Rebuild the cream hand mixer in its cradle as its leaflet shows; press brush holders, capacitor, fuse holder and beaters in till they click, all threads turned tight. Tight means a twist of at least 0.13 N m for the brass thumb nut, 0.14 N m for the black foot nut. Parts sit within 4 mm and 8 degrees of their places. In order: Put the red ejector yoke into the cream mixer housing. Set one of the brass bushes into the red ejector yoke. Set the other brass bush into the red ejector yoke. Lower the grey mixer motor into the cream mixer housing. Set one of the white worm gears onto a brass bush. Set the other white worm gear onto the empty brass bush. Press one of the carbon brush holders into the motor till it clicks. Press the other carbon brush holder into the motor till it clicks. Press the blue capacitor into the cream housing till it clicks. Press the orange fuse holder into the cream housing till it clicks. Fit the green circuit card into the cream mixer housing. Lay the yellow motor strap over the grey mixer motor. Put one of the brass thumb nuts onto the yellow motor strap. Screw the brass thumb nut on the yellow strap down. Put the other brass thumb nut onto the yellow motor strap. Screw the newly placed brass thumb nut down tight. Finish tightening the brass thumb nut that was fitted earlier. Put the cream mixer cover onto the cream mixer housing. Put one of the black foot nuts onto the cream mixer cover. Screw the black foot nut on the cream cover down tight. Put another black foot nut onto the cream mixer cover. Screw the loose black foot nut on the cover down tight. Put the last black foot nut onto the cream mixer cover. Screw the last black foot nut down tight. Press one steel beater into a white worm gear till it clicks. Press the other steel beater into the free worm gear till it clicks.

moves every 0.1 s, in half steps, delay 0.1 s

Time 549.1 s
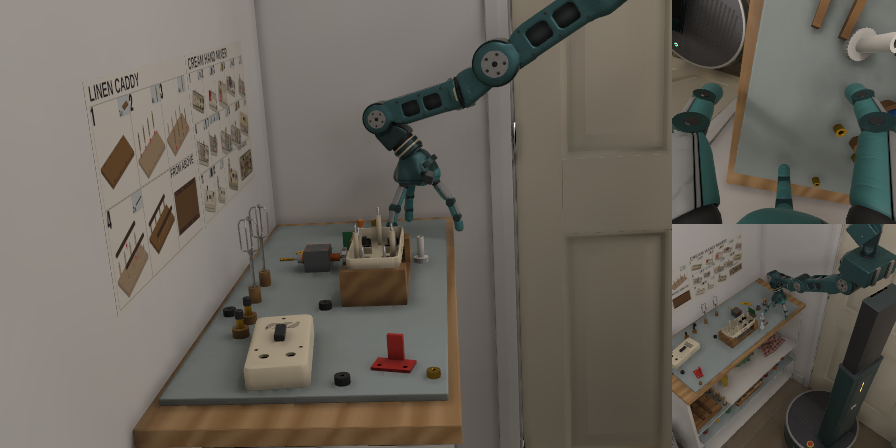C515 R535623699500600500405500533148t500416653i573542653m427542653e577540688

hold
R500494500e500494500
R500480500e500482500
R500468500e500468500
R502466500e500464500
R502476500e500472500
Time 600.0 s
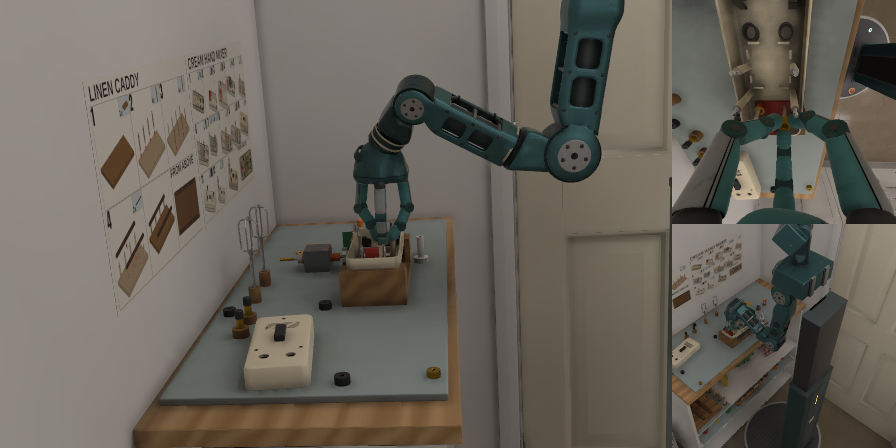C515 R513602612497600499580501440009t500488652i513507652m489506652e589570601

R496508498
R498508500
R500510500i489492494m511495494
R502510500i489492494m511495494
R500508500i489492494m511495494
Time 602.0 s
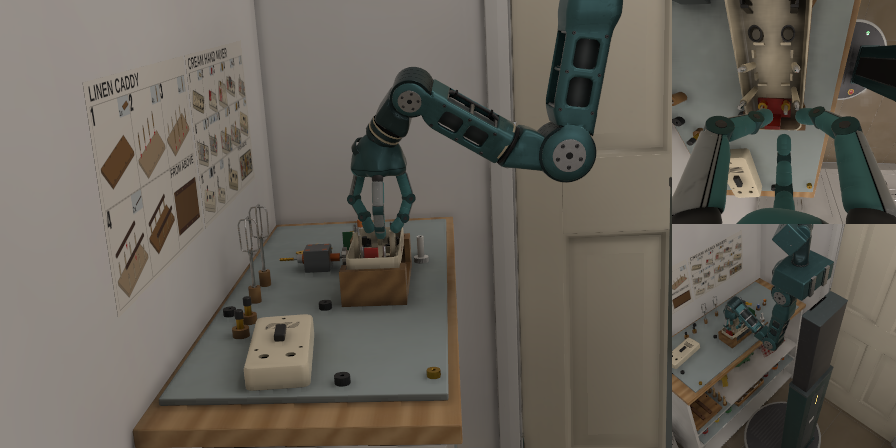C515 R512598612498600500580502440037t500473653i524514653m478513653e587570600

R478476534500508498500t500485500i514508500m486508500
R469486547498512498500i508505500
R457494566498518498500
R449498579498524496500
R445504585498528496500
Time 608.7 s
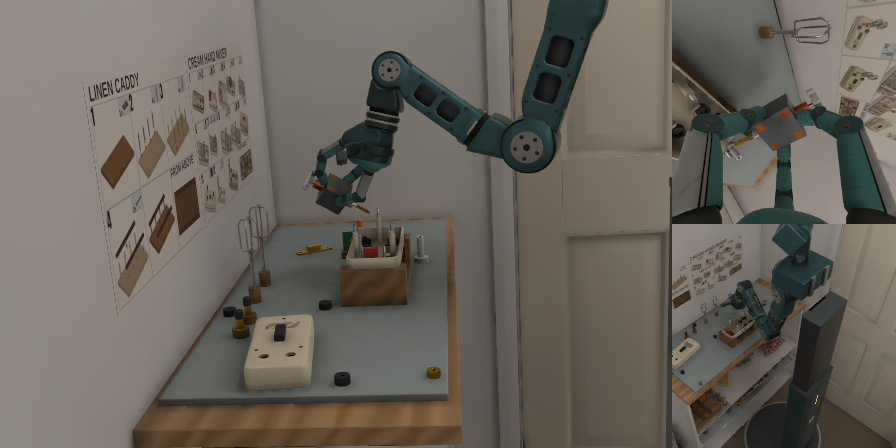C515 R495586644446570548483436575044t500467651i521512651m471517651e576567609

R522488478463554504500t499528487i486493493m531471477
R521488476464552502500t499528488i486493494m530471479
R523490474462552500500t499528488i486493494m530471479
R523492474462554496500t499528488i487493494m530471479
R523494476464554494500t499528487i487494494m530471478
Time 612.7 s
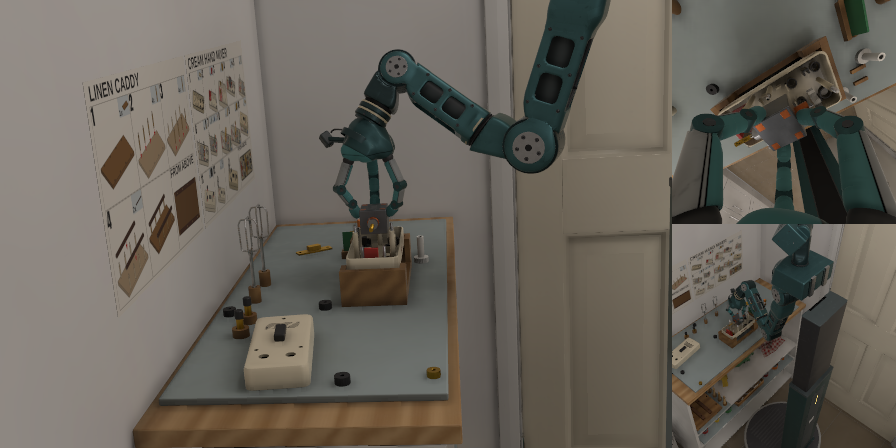C515 R510594630502600505592496539045t500467651i522513651m471517651e578567610

R502510500t499528488i488495495m528470479
R502516500t499528488i488495495m528470479
R502522500t499528488i488495495m528470479
R500526500t499528488i488495495m528470479
R500528500t499528488i488495495m528470479
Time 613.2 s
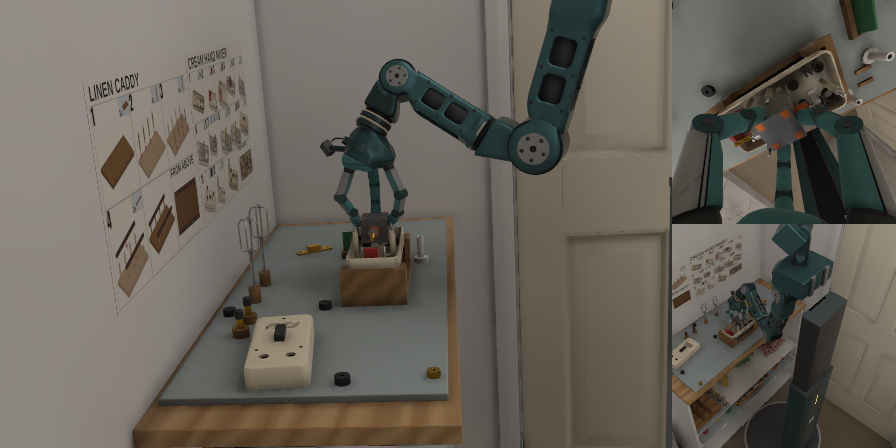C515 R510599629502600505592496539045t500467651i522513651m471517651e580568609

R500528500t499528488i488495495m528470479
R500524500t499528488i488495495m528470479
R502516500t499528488i488495495m528470479
R502508500t499528488i488495495m528470479
Rt499528488i488495495m528470479
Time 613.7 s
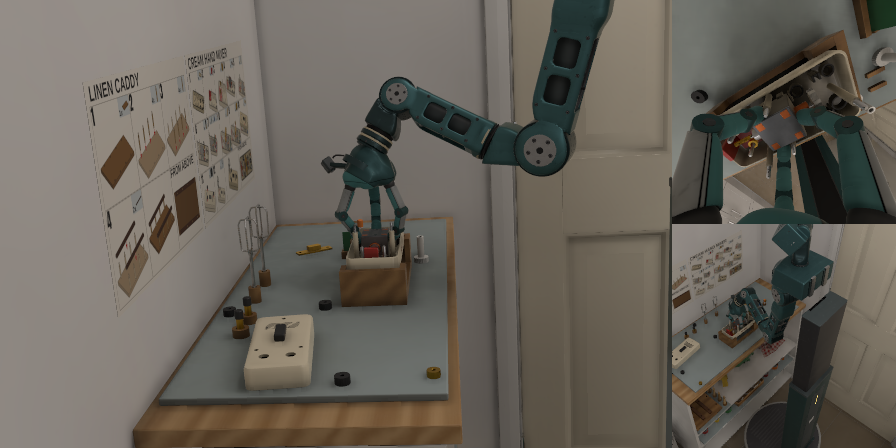C515 R510606629502600505592496539045t500467651i522513651m471517651e582568608

Rt499528488i488496495m528470479
R500496500t499528488i488496495m528470479
Rt499528488i488496495m528470479
R500500500t499515495i494498498m518485492
Rt500499500i499500500m501500500
Ri501500500m499500500
R500496500t500499500i501501500m499501500
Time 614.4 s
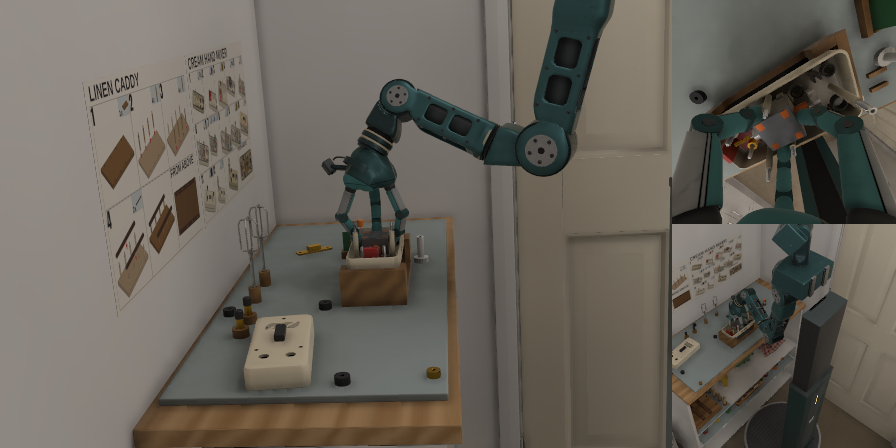C515 R510607629502600505592496539047t500465652i522513651m470518652e582568608

R500490500t500499500i502501500m499501500
R500482500t500498500i503501500m499501500
R502484500t500497500i503502500m498501500
R502492500
R500498500t500499500i506504500
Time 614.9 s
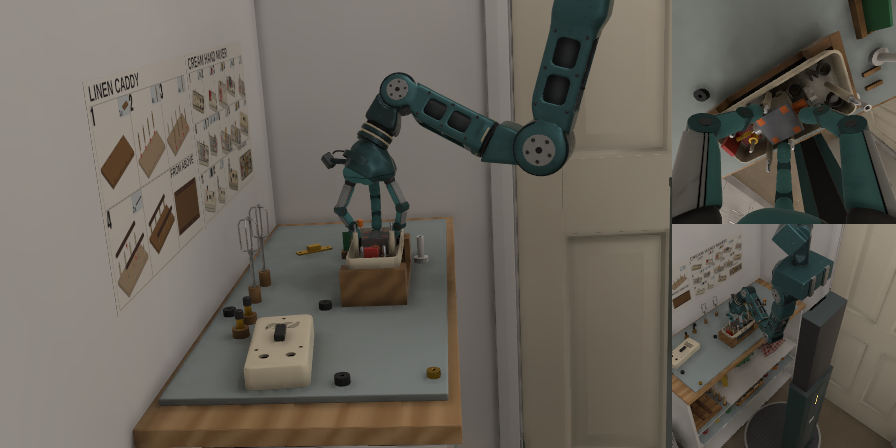C515 R510604630502600505592496539054t500462652i526515651m467519652e582568608

Ri507504501
Ri507504501
Rt500499501
Rm500500501
R498500500
hold
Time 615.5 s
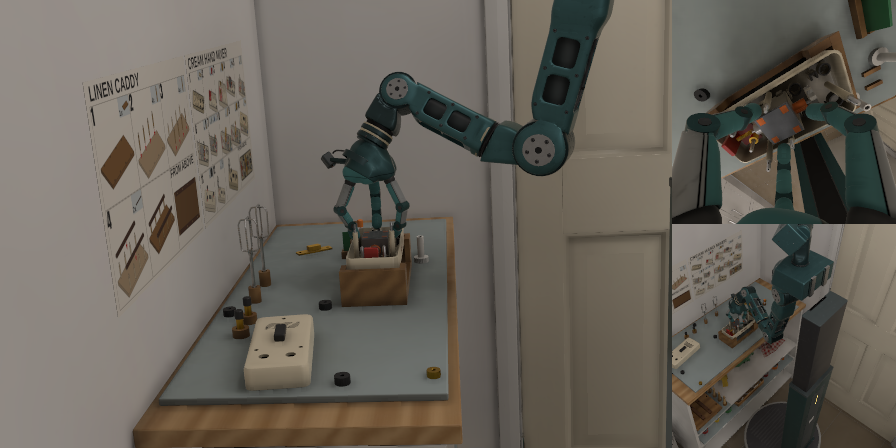C515 R510604629502600505592496539061t500461653i533519652m466520652e582568608

hold
hold
R500474500t500506500i495497500m505497500
R500450500t500512500i491495500m510494500
R502444504t500513500i490494500m511494500
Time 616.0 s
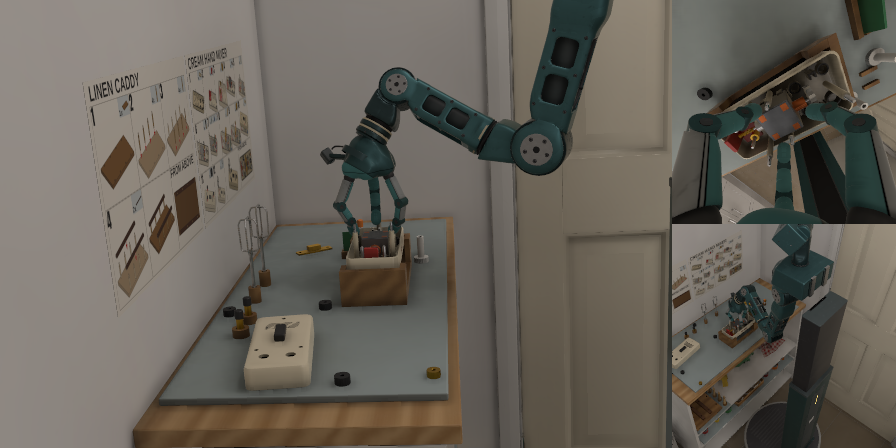C515 R509600630502600505592496539057t500463653i532518652m468518653e581568609

R505450513t500511499i490494500m510494499
R510458537t500508497i491495497m510494496
R515468562498500500500t500502500i499499500m502499500
R519486583t500501500i498499500m501499500
R522506593498500502500t500510497i488493495m512493495
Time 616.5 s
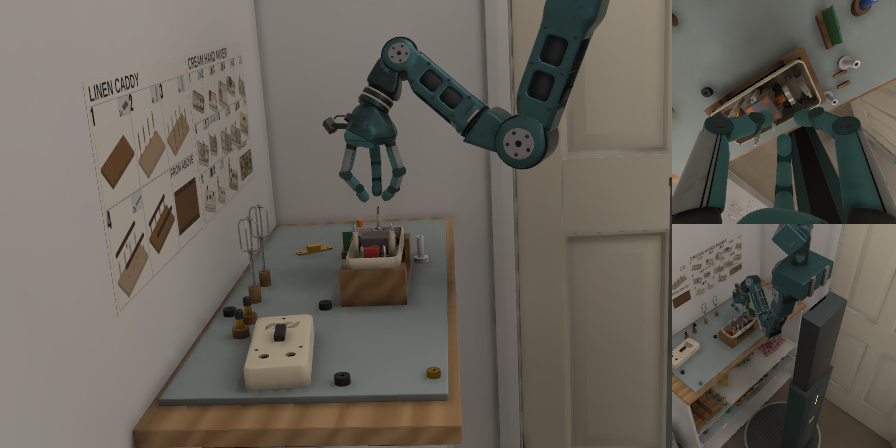C515 R512589639501600504592497539030t500477652i520512651m480511651e576566614

R524526595496500502500t500501501i500500501m500500501
R523542589t500504499i495497498m506497498
R519554581498500500500t500495502i506503503m494504503
R518562574498500500500
R519566570
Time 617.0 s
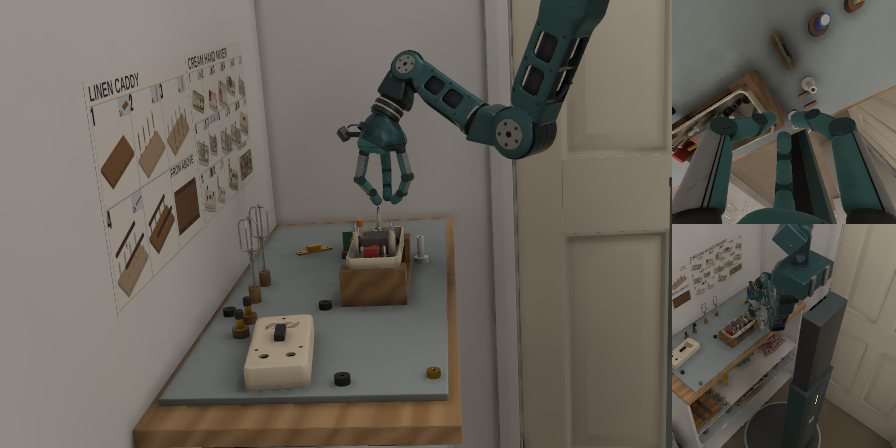C515 R518599663501600501592499539022t500480652i517510651m484509651e576564624

R517566564500500502500
R510552541
R504534519
R502516504
hold
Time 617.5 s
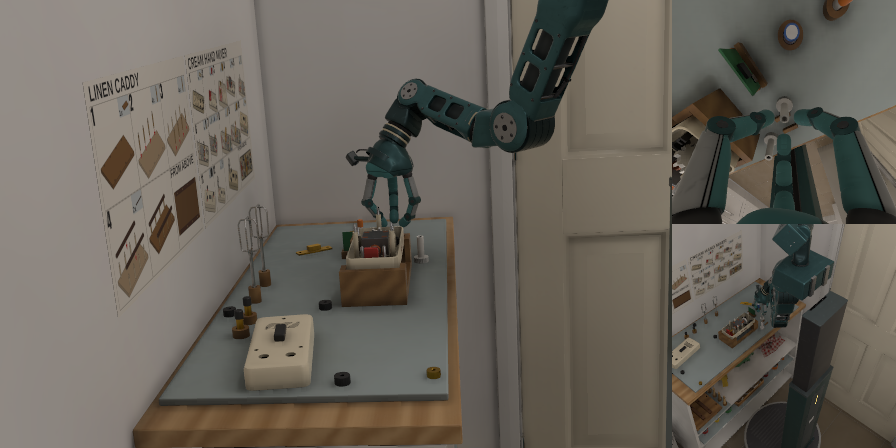C515 R521612675500600500592500539028t500478652i520511652m481511652e577562630

R500500498
hold
R500502500t500502500i498499500m502499500
R500516500t500504500i496498500m504498500
R500530500t500504500
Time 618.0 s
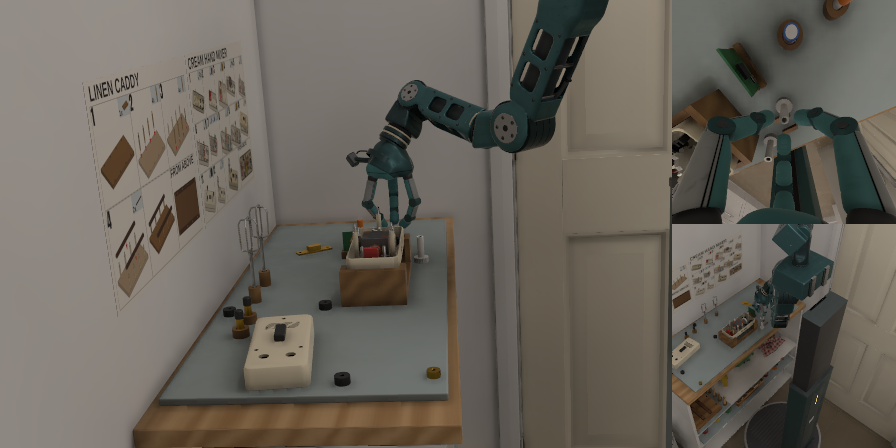C515 R520613675500600500592500539027t500479652i519511652m481511652e577562630

R500526498t500504500i496498500m504498500
R500512500t500504500i496498500m504498500
Rt500504500i496498500m504498500
R500500500t500504500i496498500m504498500
Rt500504500i496498500m504498500
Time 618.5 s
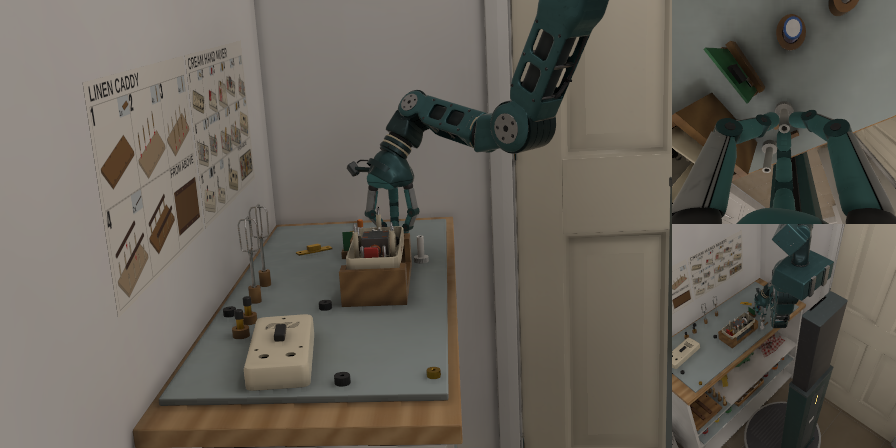C515 R521617675500600500592500539014t500485652i513508652m487508652e577562629

Rt500504500i496498500m504498500
Rt500500499i499499500m501500500
Rt500505497i492495495m508495495
R500494500t500511494i484491490m515491490
R500484500t500516491i480489486m520489486
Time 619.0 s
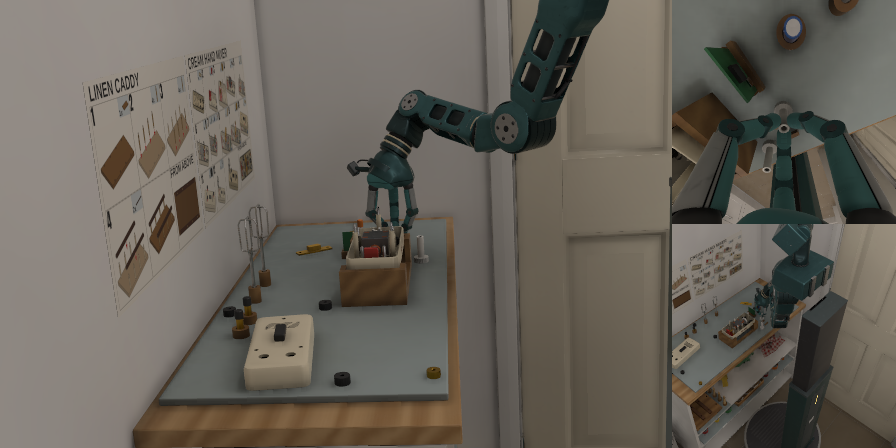C515 R521617674500600500592500539008t500487652i511506652m489506652e577562629

R500474500t500515492i482489488m518489488
R500466498502502500500
R503458490502504502500
R506452479
R509444457
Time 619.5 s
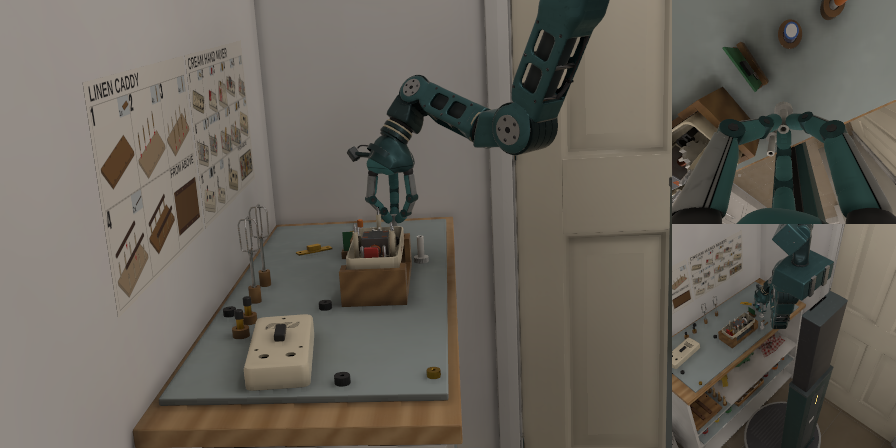C515 R521609673499600501593501538007t500488651i510506651m490506651e578563628

R515440437498500498500
R518440426498500496500
R519442418498498496500
R519442416
R517444415498496498500
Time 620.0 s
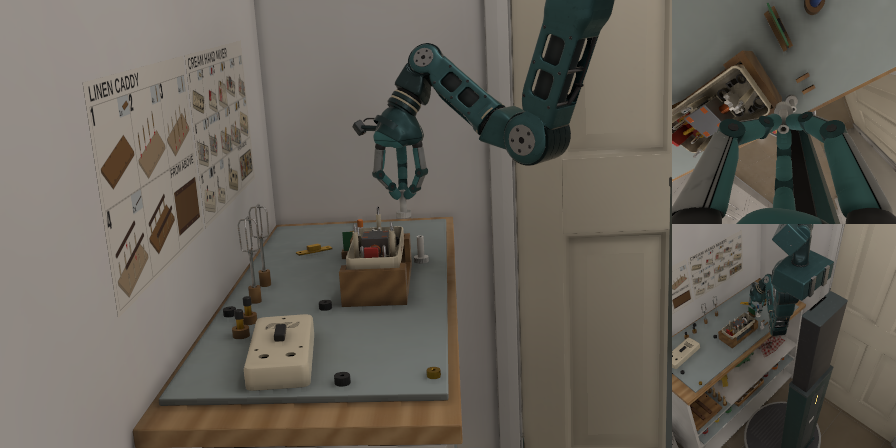C515 R525593655500600501592499538007t500488651i510506651m490506651e581566620

R508452410498492500500
R494460407500490502500
R478468405498486504500
R466478408498484504500
R455492415497482506500
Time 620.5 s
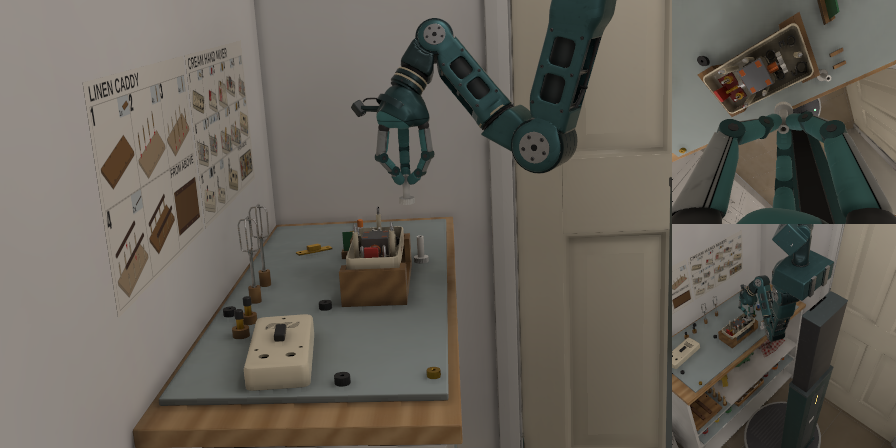C515 R524581630498600501588501547007t500488651i510506651m490506651e582568612

R450504422495484506500
R456516439496488504500
R467528456
R479540472498498498500
R488546485500500496500m517488488
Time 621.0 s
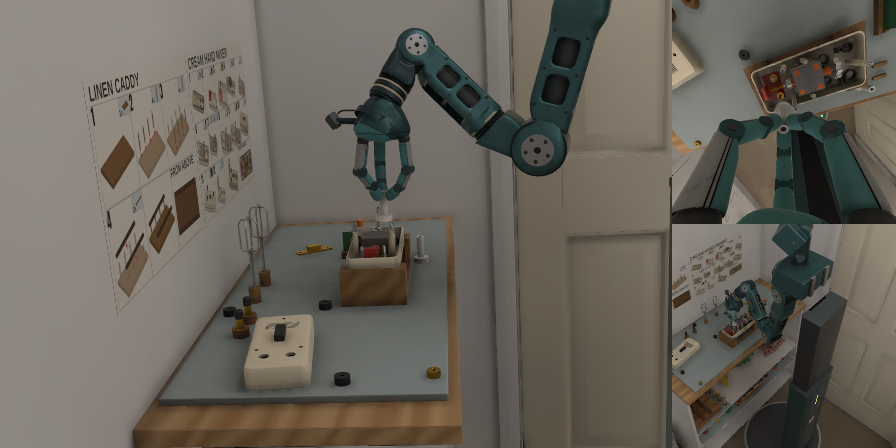C515 R513585613496600499583504556007t500488651i510506651m490506651e580568607

R493540493500502496500m517488488
R498530498500502496500i483489488m517488488
R500516500m517488488
Rm517488488
Rm517488488
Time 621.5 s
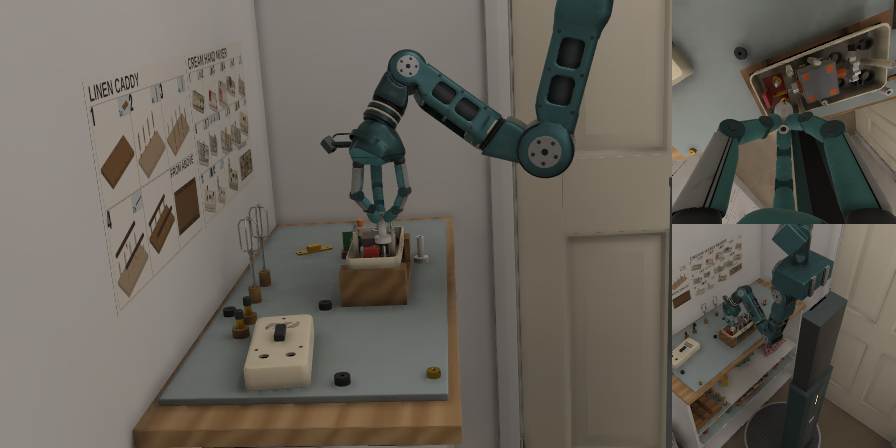C515 R512593612500600500584500555007t500488651i510506651m490506651e582569606

Ri483489489m517488488
R500500500i483489489m517488488
R502504500502502500500i483489489m517488488
R502508502i483489488m517488488
R500510500i483489488m517488488
R500510500i483489488m517488488
R500510500i483489489m517488488
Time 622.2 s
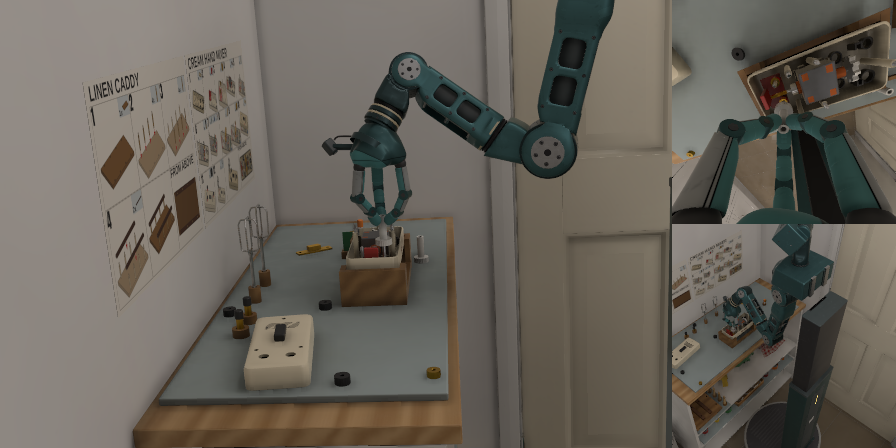C515 R513595612500600500584500554007t500488651i510506651m490506651e583569605

R500512500i483489489m517488488
R500516500i483489489m517488488
R500520500i483489489m517488488
R502520500i483489488m517488488
R500516500i483489488m517487488
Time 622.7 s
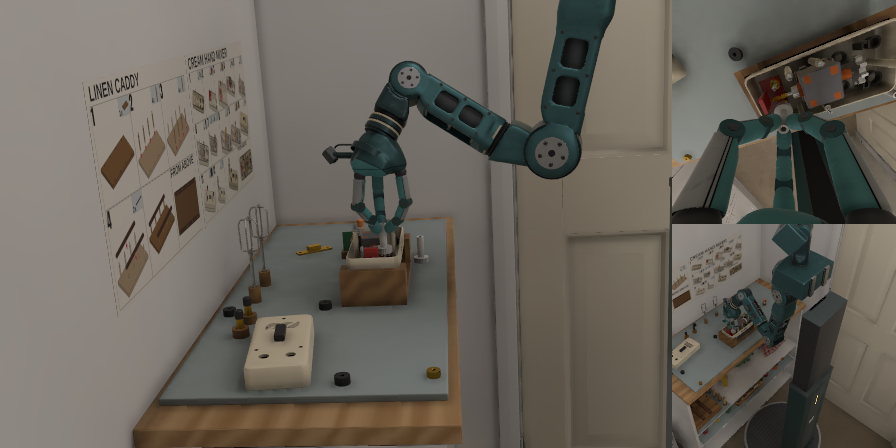C515 R513598612500600500584500554007t500488651i510506651m490506651e585569605

R500510500i483489489m517487488
Ri484489489m517487488
Ri484489489m517487488
Ri484489489m517487488
Rt500511494i487491492m513490491
Rt500504498i496497497m504497497
R500502500t500499500i501500500m499500500
R500498500t500499500
R500494500t500498500i501501500m499501500
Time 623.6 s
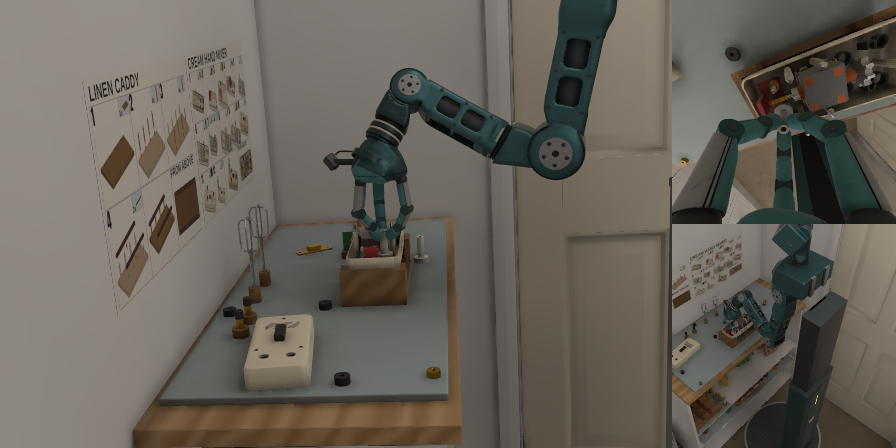C515 R513601612500600500584500554009t500487652i511506652m489507652e586569604

R500486500t500498500i502501500m498501500
R500480500t500494500i506503500m495503500
R500472500t500492500i507504500m493504500
R500464502
R505466511500502500500m496502501
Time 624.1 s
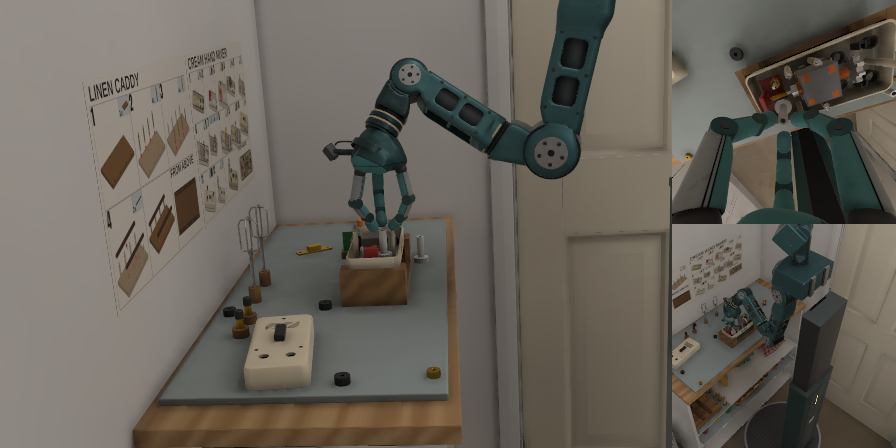C515 R513595612499600500584500554023t500479652i517510652m483510652e584569605

R512476523500506498500t500499501i502501501
R521494551500516498500
R530510574500528500500
R537522586500538500500
R538528591500544500500
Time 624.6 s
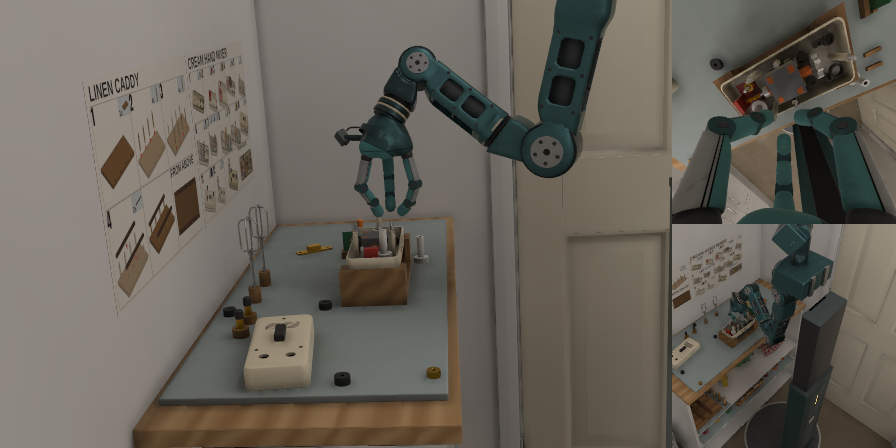C515 R518593625500600500591500541028t500477653i520511653m481511653e585569607

R539532589500546500500
R539532589502548500500
R539534589502546498500
R537536584502540498500
R529540569502528500500
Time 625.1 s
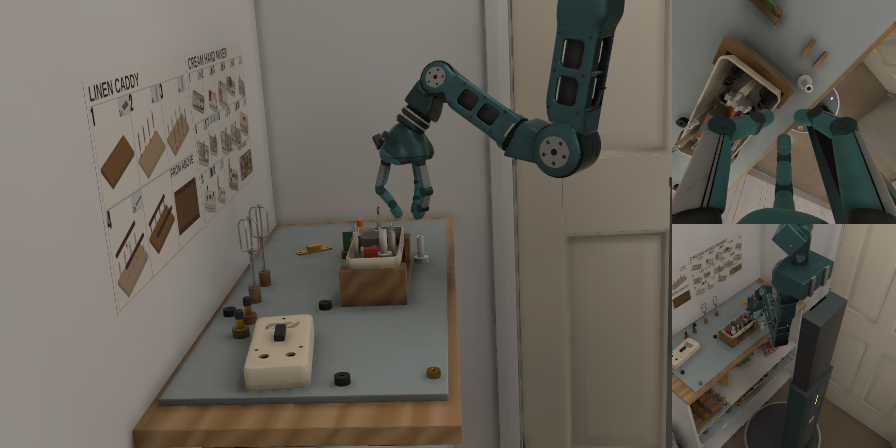C515 R528602649500600499600500499028t500477653i520511653m481511653e591570608

R521544549502518500500
R511542525
R503536506
R500522498
hold
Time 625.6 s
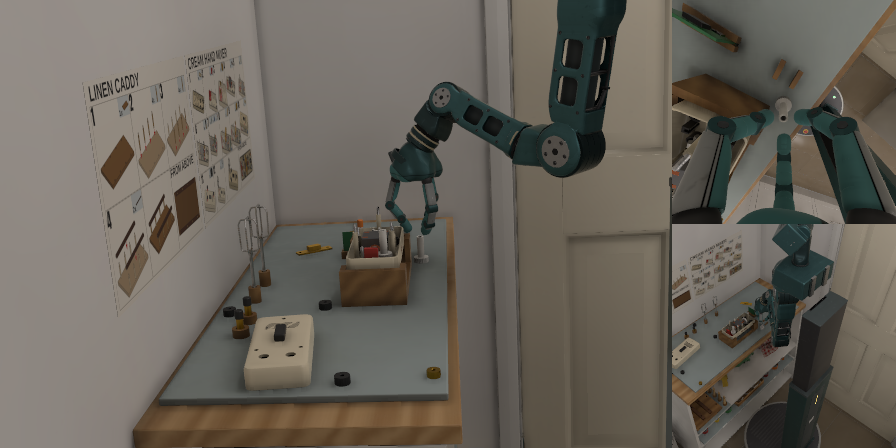C515 R532612658500600500599500488028t500477653i520511653m481511653e593570608

hold
hold
R498516502t500506500i495497500m505497500
R498530502
R500526500t500506500i495497500m505497500
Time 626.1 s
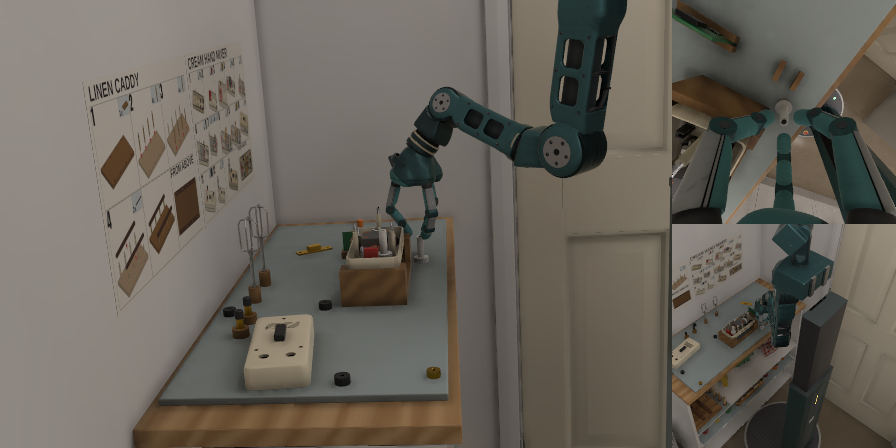C515 R532615658500600500599500488024t500480653i518510653m482510653e593570608

R500512500t500506500i495497500m505497500
R500504500t500506500i495497500m505497500
Rt500506500i495497500m505497500
Rt500506499i495497499m505497499
Rt500504498i494497497m505497497
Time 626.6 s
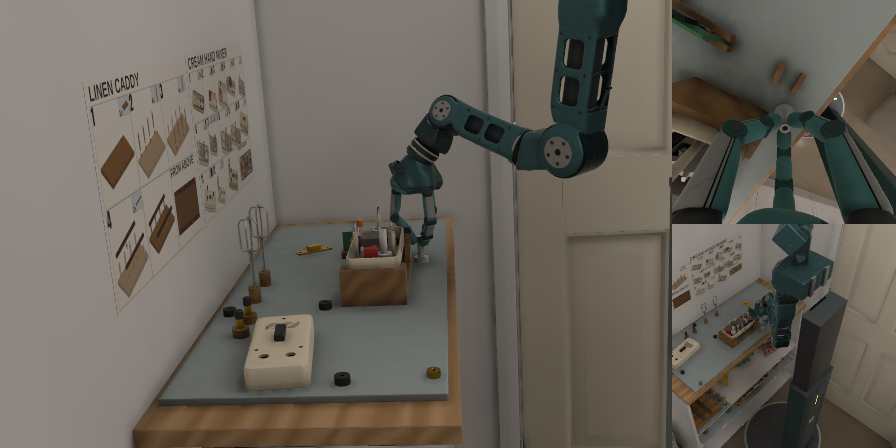C515 R532617658500600500599500488010t500488653i512507654m488507654e593570608

Rt500510494i487492491m513493491
Rt500515491i480488486m520489486
R500492500t500516490i479488485m520488486
R500482500
R500462500t500514492m519489488
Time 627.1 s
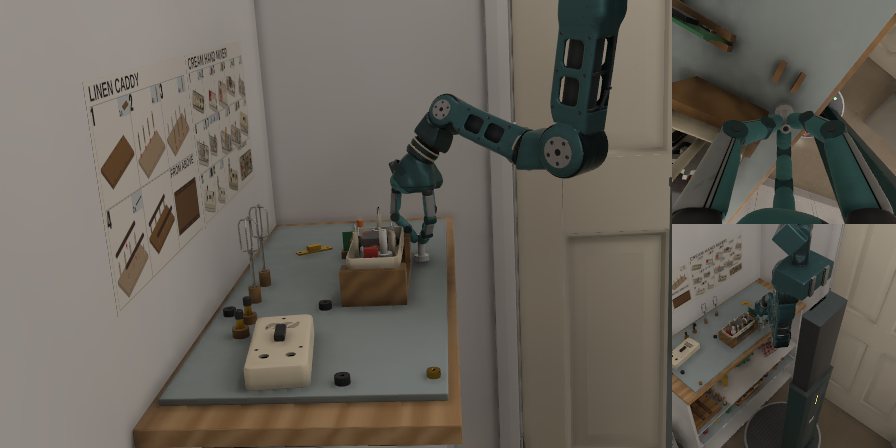C515 R532616658500600500599500488006t500490652i511506652m490506652e593570608

R500442498i479488486
R496422496
R493412491
R483418474498494500500
R469430452498488500500
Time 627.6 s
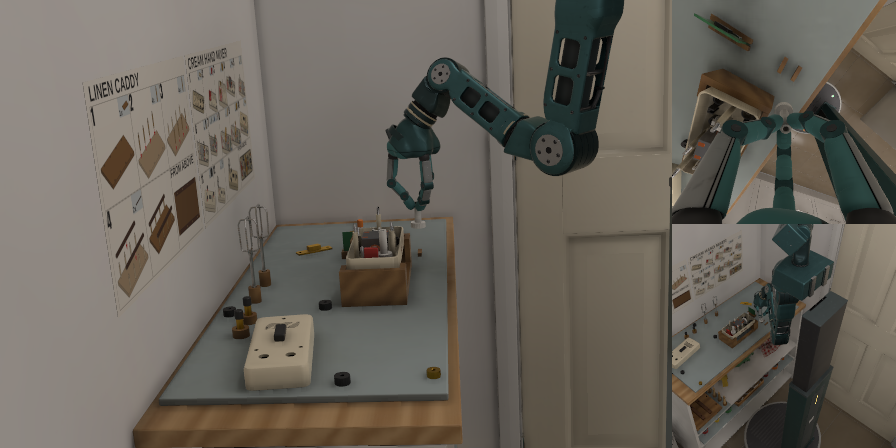C515 R531598656500600501599501488006t500490652i511506652m490506652e590569611

R455448433500484498500
R446462420500480498500
R443474413498478500500
R443482411498478500500
R443488411498478500500
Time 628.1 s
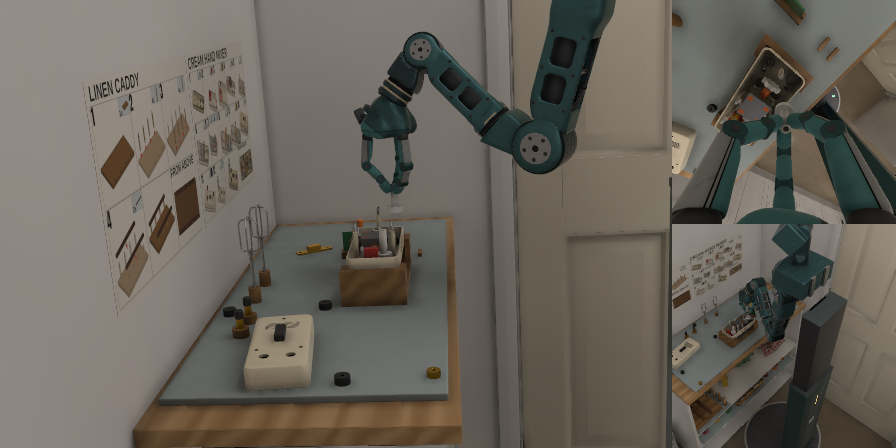C515 R518586636500600501600500506006t500490652i511506652m490506652e582568611

R443494413498480502500
R448502422498484502500
R457510435500488500500m519490488
R469518454500492502500m519490488
R483526472m519491488
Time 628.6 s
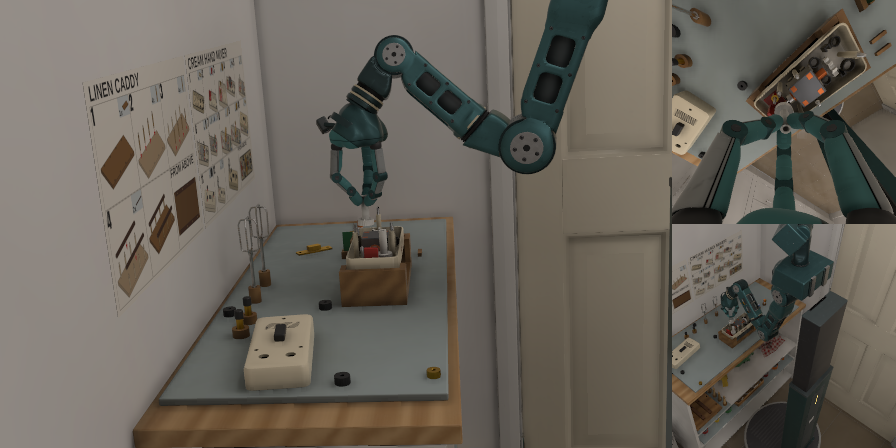C515 R505587616501600501598499521006t500490652i511506652m490506652e575567607

R493532489498498500500m519491488
R498530498m519491488
R500518500m519491488
R502506500m519491488
Rm519491488
